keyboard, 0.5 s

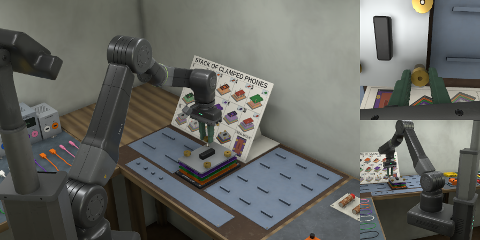R 33 948 1614, 0 100 0, -74 0 68, 25. Camera 1038, -3 47 88, 100 7 0

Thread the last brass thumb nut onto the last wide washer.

> f10 x9
